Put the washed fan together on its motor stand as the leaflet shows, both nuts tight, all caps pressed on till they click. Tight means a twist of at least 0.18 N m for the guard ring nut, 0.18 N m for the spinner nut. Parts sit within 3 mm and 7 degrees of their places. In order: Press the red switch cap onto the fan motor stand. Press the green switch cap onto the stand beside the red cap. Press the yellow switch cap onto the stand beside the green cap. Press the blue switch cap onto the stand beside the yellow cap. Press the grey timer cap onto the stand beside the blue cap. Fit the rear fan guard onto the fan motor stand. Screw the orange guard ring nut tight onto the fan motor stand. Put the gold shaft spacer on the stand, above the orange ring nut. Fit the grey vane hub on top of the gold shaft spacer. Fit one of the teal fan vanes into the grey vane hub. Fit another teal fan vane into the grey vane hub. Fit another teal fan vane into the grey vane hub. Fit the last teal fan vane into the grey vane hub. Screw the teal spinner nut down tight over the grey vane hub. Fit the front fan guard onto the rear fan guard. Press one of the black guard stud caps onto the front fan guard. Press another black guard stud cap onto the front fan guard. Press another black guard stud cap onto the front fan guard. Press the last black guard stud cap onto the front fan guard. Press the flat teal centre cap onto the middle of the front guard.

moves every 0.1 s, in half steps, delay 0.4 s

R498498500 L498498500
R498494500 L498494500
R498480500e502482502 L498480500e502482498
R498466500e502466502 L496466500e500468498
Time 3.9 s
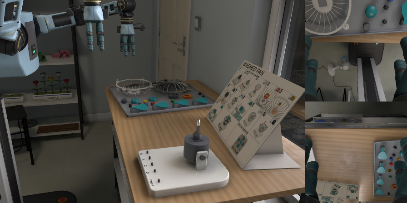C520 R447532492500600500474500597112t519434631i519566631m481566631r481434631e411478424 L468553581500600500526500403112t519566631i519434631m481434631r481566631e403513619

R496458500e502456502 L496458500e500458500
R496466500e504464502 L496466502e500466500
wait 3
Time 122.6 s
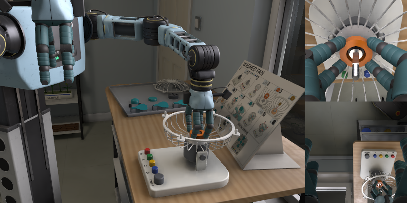C520 R456526371500600500474500597112t519434631i519566631m481566631r481434631e387491345 L534585425500600501505500400026t518521631i519479630m481479631r481521630e501519494

L496500502500660500500i502519493m502520492r502481493
L496500502500660502500i502519493m502520492r502481493
L496500502500660500500i502519493m502520492r502481493
L496500502500658500500i502519493m502520492r502481493
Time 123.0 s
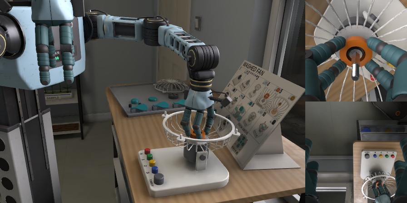C520 R456526371500600500474500597112t519434631i519566631m481566631r481434631e386491345 L533585425501600500430501428026t518521630i519479631m481478631r481521630e501520495

L496500502500658500500i502519493m502520492r502481493
L496500500500650500500i502519493m502520492r502481493
L496500500500614500500i502519493m502520492r502481493
Li502519493m502520492r502481493
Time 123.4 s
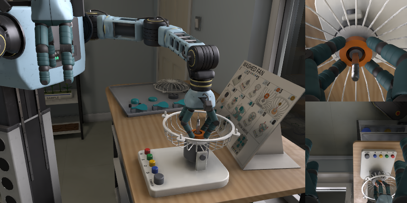C520 R456526371500600500474500597112t519434631i519566631m481566631r481434631e386491345 L533585425501600500400501502025t519521630i519479631m481478631r481521630e502520495

L496500500500532500500i502519493m502520492r502481493
Li502519493m502520492r502481493
Li502519493m502520493r502481493
Li502519493m502520493r502481493
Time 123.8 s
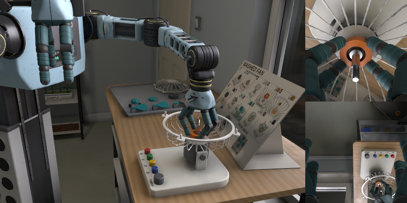C520 R456526371500600500474500597112t519434631i519566631m481566631r481434631e387491345 L533586426501600500430501571025t519521631i519479631m481479631r481521631e502521495

Li502519493m502520493r502481493
Lt499492498i502514495m502515495r502485495
Lt500497500i501505499m501505499r501495499
Lt500501500i500499500m500499500r500501500
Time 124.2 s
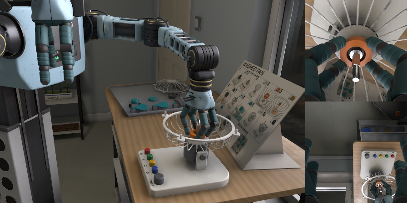C520 R456526371500600500474500597112t519434631i519566631m481566631r481434631e387491345 L533586426501600500440501580025t519521631i519479631m481479631r481521631e502521495

Lt500503500i500497500m500497500r500503500
L496500502t500505500i500495500m500495500r500505500
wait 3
L500498504500492500500t500501500i500498500m500499500r500501500
L500498504500452500500t500501500
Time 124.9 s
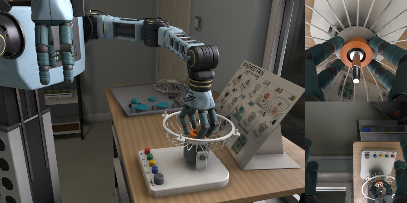C520 R456526371500600500474500597112t519434631i519566631m481566631r481434631e387491345 L533586425501600500441501580033t519525631i519476631m481475631r481525631e502521495

L498498502500406500500
L498498502500366500500t500501500e496492496
L498498502500346500500
L498498504500338500500
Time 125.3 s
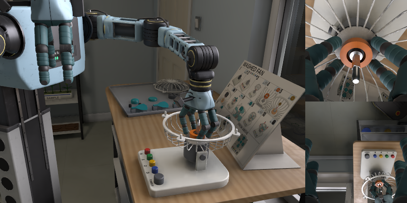C520 R456526371500600500474500597112t519434631i519566631m481566631r481434631e387491345 L533586425501600500439501579038t519527631i519473631m481473631r481527631e502521495

L498500504500336500500
L498500504500336500500
L498498502500336500500
L498498502500336498500
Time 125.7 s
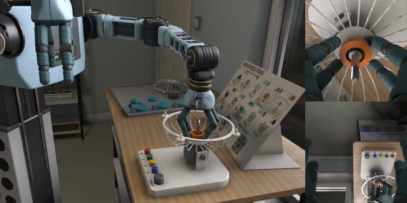C520 R456526371500600500474500597112t519434631i519566631m481566631r481434631e387490345 L533585425500600500403500526039t519528631i519472631m481473631r481527631e501520495

L498498502500336498500
L498498502500334498500
L498498502498334500500
L500498502498334500500
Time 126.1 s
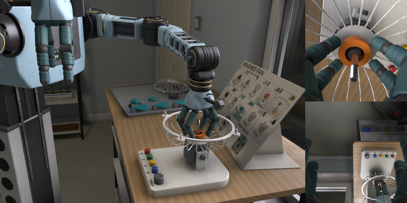C520 R456526371500600500474500597112t519434631i519566631m481566631r481434631e387490345 L533586425500600501417500444039t519528631i519472631m481473631r481527631e501520494

L500500504500336500500e498494498
L498500504500336500500
L498500504500336500500
L498496502500334500500
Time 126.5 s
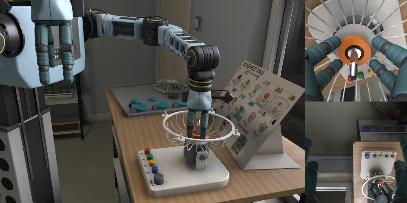C520 R456526371500600500474500597112t519434631i519566631m481566631r481434631e387490345 L533585425500600500489500401040t519528631i519472631m481473631r481527631e501520494

L500498502500334500500
L500498502500334500500
L500498504500336500500
L498498504500336500500
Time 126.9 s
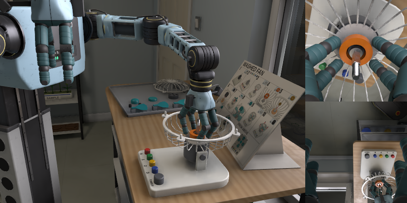C520 R456526371500600500474500597112t519434631i519566631m481566631r481434631e387491345 L533586425500600500568500427040t519528631i519472631m481473631r481527631e501519494

L498498504500342500500
L498500504500382500500
hold
hold
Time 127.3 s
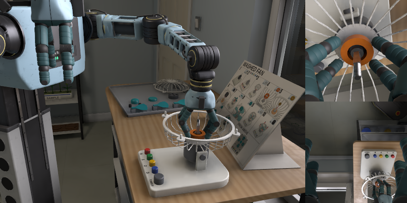C520 R456526371500600500474500597112t519434631i519566631m481566631r481434631e387491345 L533586425500600500600500505040t519528631i519472631m481473631r481527631e501518494

hold
hold
hold
Lt500495500i500505500m500505500r500495500
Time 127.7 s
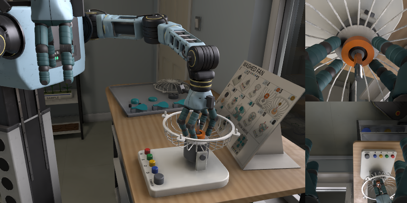C520 R456526371500600500474500597112t519434631i519566631m481566631r481434631e387491345 L533586425500600500580500560040t519528631i519472631m481473631r481527631e501517494

L500498504
Lt500495500m500505500r500495500
Lt500501500i500504500m500505500r500501500
Li500504500m500505500r500501500
Li500504500m500500499
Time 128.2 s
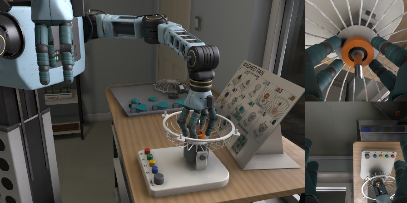C520 R456526371500600500474500597112t519434631i519566631m481566631r481434631e387491345 L533586425500600500578500562036t519526631i519474631m481474631r481526631e501518494

L498498502500498500500i500504500m500499500
L500498504t500499500i500501500m500502500r500499500
Lt500494499i500507498m500510498r500491498
Lt500490497i500513495m500516495r500485495
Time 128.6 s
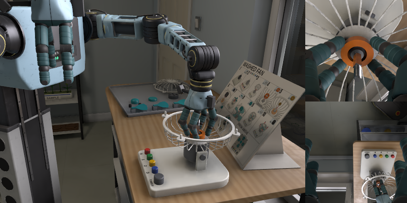C520 R456526371500600500474500597112t519434631i519566631m481566631r481434631e387491345 L533586425500600500578500562031t519526631i519478631m481478631r481525631e501518494

L500498504500508500500t500492498i500512496m500513496r500487497
L500498504500548500500t500492497i500513495m500514495r500487496
L498498504500596500500t500492498m500514495
L498498502500634500500i500514495m500515495r500487496
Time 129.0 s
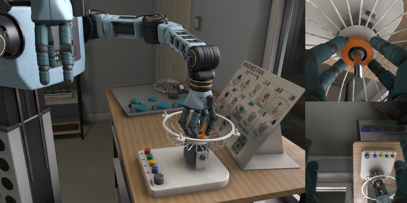C520 R456526371500600500474500597112t519434631i519566631m481566631r481434631e387491345 L533586425500600500578500563029t519525631i519480631m481479631r481524631e501518494

L498498502498654500500t500491497i500516494m500517494r500485495
L500498502498662500500t500490497i500517493m500519493r500483494
L500498502500666500500t499489497i500519493r500482494
L500498502500666500500m500519492r500482494
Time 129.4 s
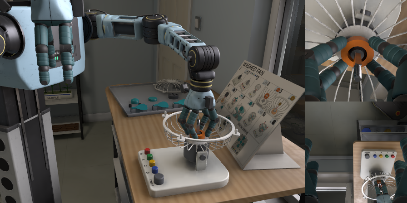C520 R456526371500600500474500597112t519434631i519566631m481566631r481434631e387491345 L533586425500600500592500540027t519523630i519481631m481480631r481523631e501518494

L498498500500666500500
L498498500500666500500m500520492
L498498500498666500500
L498498500498666500500
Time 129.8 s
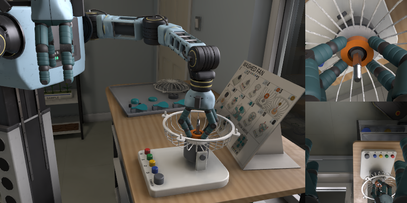C520 R456526371500600500474500597112t519434631i519566631m481566631r481434631e387491345 L533586426499600500591501458026t519523630i519481631m481480631r481522630e501519494

L496498500498666500500
L496498500498666500500
L496498500498666500500
L496498500498666500500
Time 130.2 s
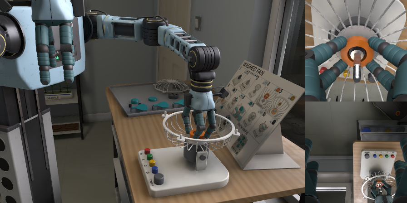C520 R456526371500600500474500597112t519434631i519566631m481566631r481434631e387491345 L533586426499600501527501404026t519523630i519481631m481480631r481522630e501520494

L494498499500666500500
L494498499500666500500
L494498499500666500500
L494498499500666500500
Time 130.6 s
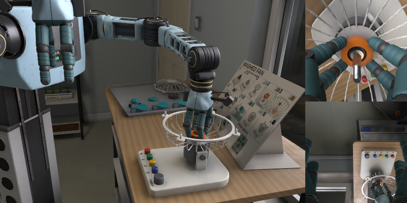C520 R456526371500600500474500597112t519434631i519566631m481566631r481434631e387491345 L534586426500600501444501417026t519523630i519481631m481480631r481522630e501520494

L494498501500666502500
L494498501500666502500
L494498501500658502500
L494498501500618500500
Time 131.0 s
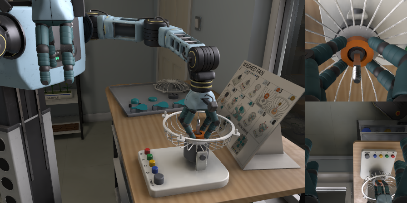C520 R456526371500600500474500597112t519434631i519566631m481566631r481434631e386491345 L534586426501600501401501488026t519523630i519481631m481480631r481522630e501520495

L494498503500572500500
hold
hold
hold
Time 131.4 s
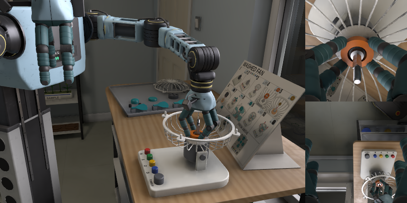C520 R456526371500600500474499597112t519434631i519566631m481566631r481434631e386491345 L534586425501600500426501567026t519523630i519481631m481480631r481522630e502521495

hold
Lt500492498i500514495m500515495r500487496
Lt500497500i500505499m500505499r500495499
Lt500501500i500499500m500499500r500501500
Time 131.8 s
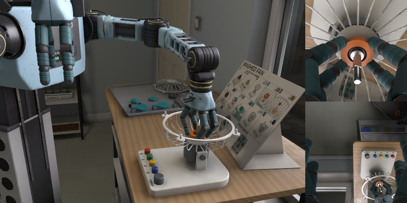C520 R456526371500600500474499597112t519434631i519566631m481566631r481434631e386491345 L534586425501600500442501581026t519523630i519481631m481480631r481522630e502521495

Lt500503500i500497500m500497500r500503500
L496498504t500504500i500496500m500497500r500504500
hold
Lt500501500
Lm500499499
L498498502500492500500
L498498502500452500500m500500499
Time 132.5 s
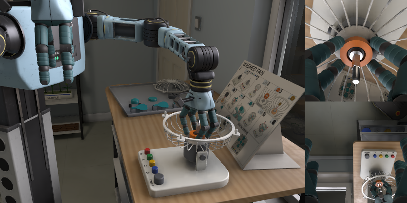C520 R456526371500600500474500597112t519434631i519566631m481566631r481434631e387491345 L533586425501600500442501582033t519526631i519477631m481476631r481525631e502521495

L498498502500404500500e496494496
L498498504500366500500
L498500504498346500500
L498500504498338500500
L498500504498336500500
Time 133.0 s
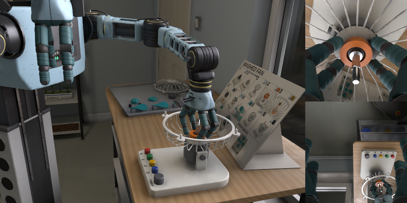C520 R456526371500600500474500597112t519434631i519566631m481566631r481434631e387491345 L533586425501600500438500578035t519527631i519475631m481475631r481527631e501521495

L498498502500334500500
L498498502500334500500
L498498502500334500500
L498498502500334500500
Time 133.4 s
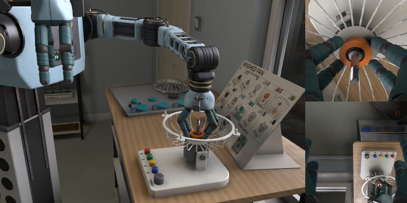C520 R456526371500600500474500597112t519434631i519566631m481566631r481434631e387490345 L533586425500600500401500517035t519527631i519475631m481474631r481527631e501520495

L498498504500334500500
L498498504500334500500i500501500e498490496
L498498504500334500500i500501499
L498498502500334500500
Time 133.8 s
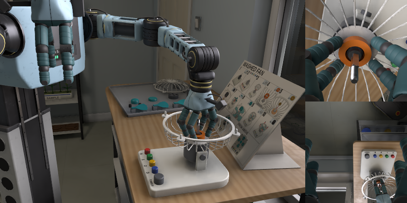C520 R456526371500600500474500597112t519434631i519566631m481566631r481434631e387490345 L533586425500600500423500436035t519527631i519475631m481474630r481527631e501520494

L498498502500334500500i500502499
L498498502500334500500
L498498502500334500500
L500500502500334500500
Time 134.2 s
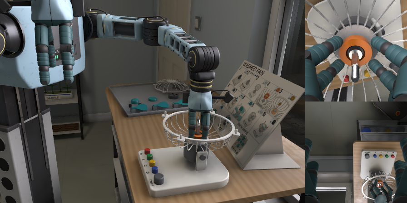C520 R456526371500600500474500597112t519434631i519566631m481566631r481434631e386490345 L533586425500600500500500400036t519527631i519475631m481475630r481527631e501519494

L500500502500336500500
L500500502500336500500
L498498504500334500500i500500501
L498498504500342500500
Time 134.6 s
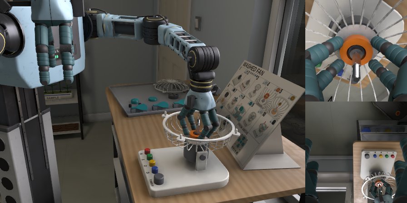C520 R456526371500600500474500597112t519434631i519566631m481566631r481434631e387490345 L533586425500600500576500435035t519527631i519476630m481475630r481527631e501518494

L498498504500382500500
L500498504500430502500
Li500497500m500497501r500501500
Lt500501500i500496500
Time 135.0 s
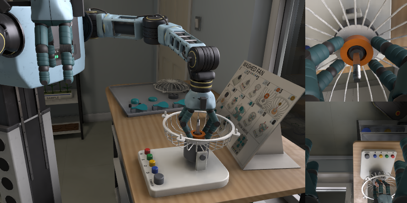C520 R456526371500600500474500597112t519434631i519566631m481566631r481434631e386490345 L533586425500600500599500515034t519527631i519476630m481475630r481527631e501518494

L498500504500496500500
hold
hold
hold
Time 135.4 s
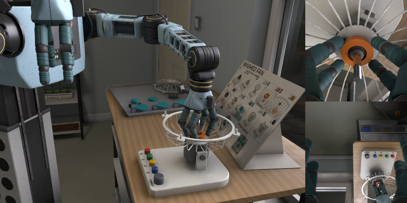C520 R456526371500600500474500597112t519434631i519566631m481566631r481434631e386490345 L533586425500600500579500562035t519527631i519476631m481475631r481527631e501518494

Lt500496501i500505500m500506500r500496501
hold
Lt500496500i500505500r500495500
Lt500495500i500505500m500506500r500494500
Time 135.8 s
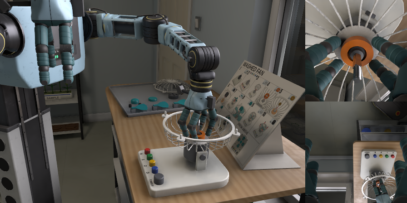C520 R456526371500600500474500597112t519434631i519566631m481566631r481434631e386490345 L533586425500600500578500563039t519528631i519472631m481472631r481527631e501518494

Lt500499500i500505500m500501500r500494500
Li500505500r500499500
Lt500496499i500505499m500507498r500494498
Lt500490497i500512496m500515495r500487495
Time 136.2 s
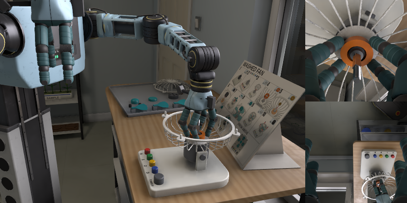C520 R456526371500600500474500597112t519434631i519566631m481566631r481434631e386490345 L533586425500600500578500563031t519524631i519477631m481477631r481524632e501518494

Lt500486495i500518493m500521492r500479492
Lt500486495i500519492m500521492r500479492
L498498502500508500500
L498498502500548500500m500519493
L498498502500596500500
L498498502500636500500t499488496
L498498502500654500500
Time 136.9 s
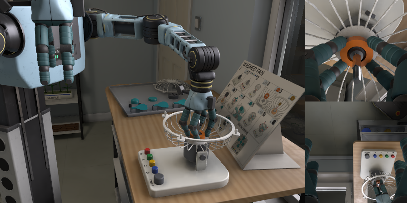C520 R456526371500600500474500597112t519434631i519566631m481566631r481434631e386490345 L533586425500600500578500563025t519521630i519480631m481480631r481521631e501518494

L498498502500662500500
L498498502498664500500
L498498502498666500500
L498498502498666500500
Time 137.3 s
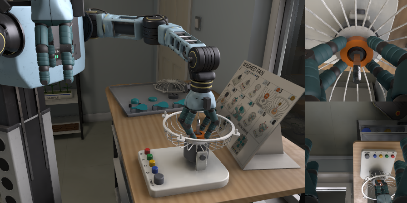C520 R456526371500600500474500597112t519434631i519566631m481566631r481434631e386490345 L533586425499600500598501521025t519521630i519480631m481480631r481521631e501518494

L498498502500666500500
L496498502500666498500
L496498502500666498500
L496498502498666500500
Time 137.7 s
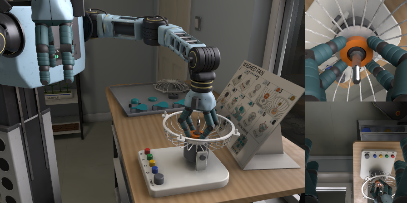C520 R456526371500600500474500597112t519434631i519566631m481566631r481434631e387490345 L533586426499600500580501440025t519521630i519480631m481480631r481521631e501519494

L496498502500666500500
L496498502500666500500
L496498502500666500500
L496498502500666500500
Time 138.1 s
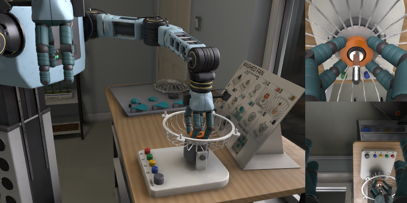C520 R456526371500600500474500597112t519434631i519566631m481566631r481434631e386490345 L533587426500600501506501400025t519521630i519480631m481480631r481521631e501520494

L496498502500666500500
L496498502500666502500
L496498502500666502500
L496498502500666502500
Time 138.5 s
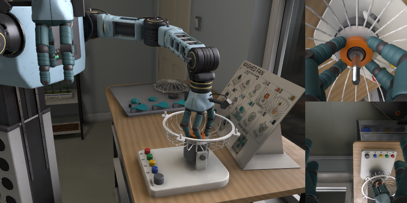C520 R456526371500600500474500597112t519434631i519566631m481566631r481434631e386490345 L534587426501600501428501431025t519521630i519480631m481480631r481521631e501520494

L496498502498666502500
L496498502498658500500
L496498502500618500500
L496498502500572500500
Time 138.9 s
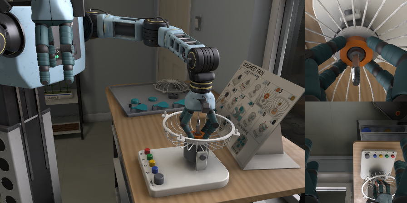C520 R456526371500600500474500597112t519434631i519566631m481566631r481434631e386490345 L534587426501600501401501510025t519521630i519480631m481480631r481521631e501520495

hold
hold
hold
hold
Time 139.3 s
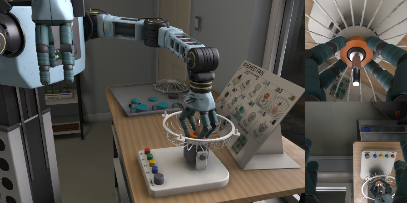C520 R456526371500600500474500597112t519434631i519566631m481566631r481434631e386490345 L534587425501600500435501576025t519521630i519480631m481480631r481521631e501521495

hold
Lt499492498i500515495m500515495r500485495
Lt500497500i500505499m500505499r500495499
Lt500501500i500499500m500499500r500501500
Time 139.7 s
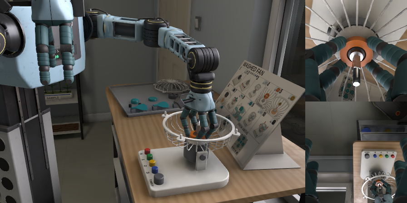C520 R456526371500600500474500597112t519434631i519566631m481566631r481434631e386490345 L534587425501600500442501582025t519521630i519480631m481480631r481521631e501521495

Lt500503500i500497500m500497500r500503500
Lt500505500i500495500m500495500r500505500
Lt500506500i500493500m500494500r500506500
Lt500504500m500494500r500506500
Li500497500m500497500r500503500
L500498504500492500500r500501500
L500498504500454500500m500501500
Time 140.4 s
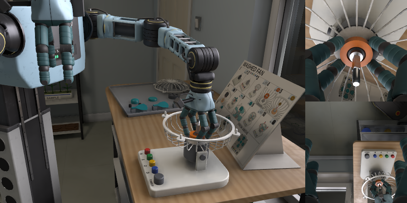C520 R456526371500600500474500597112t519434631i519566631m481566631r481434631e386490345 L533587425500600500442500582033t519525631i519476631m481475631r481525631e501521495

L500498504500410500500
L498498504500372500500
L498498504500354500500
L498498504500346500500
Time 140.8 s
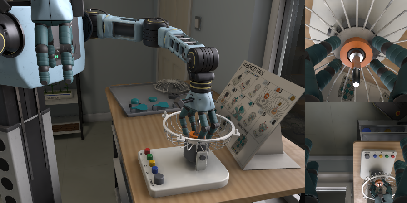C520 R456526371500600500474500597112t519434631i519566631m481566631r481434631e386490345 L533587425500600500441500581040t519528631i519472631m481471631r481529631e501521495

L498500502500344500500
L498500502500344498500
L498500502500344498500e496492498
L498498502500344498500
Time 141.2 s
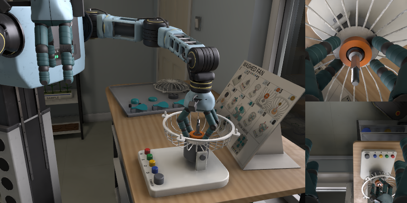C520 R456526371500600500474500597112t519434631i519566631m481566631r481434631e386490345 L533587425500600500405500531040t519528631i519472631m481472631r481529631e501521495

L498498502498342500500
L498498502498342500500
L498498504500342500500
L498498504500344500500
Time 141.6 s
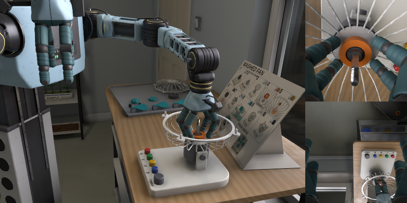C520 R456526371500600500474500597112t519434631i519566631m481566631r481434631e387490345 L533587425500600501413501452040t519528631i519472631m481472631r481529631e501521494

L498498504500344500500
L498498504500344500500
L500498504500344500500
L500498502500344500500
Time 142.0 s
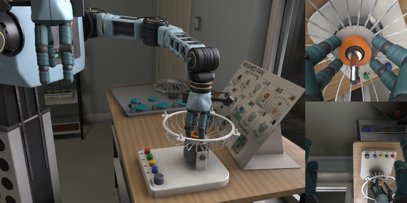C520 R456526371500600500474500597112t519434631i519566631m481566631r481434631e386490345 L533587425500600500476500403040t519528631i519472631m481472631r481529631e501520494

L500500502500344500500
L498500502500342500500
L498500502500342500500
L498498504500342500500
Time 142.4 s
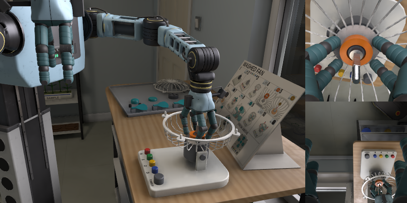C520 R456526371500600500474500597112t519434631i519566631m481566631r481434631e386490345 L533587425500600500555500416040t519528631i519472631m481472631r481529631e501520494

L498498504500344500500
L498498504500344500500e501492494
L500498504500344500500
L500498502500344500500
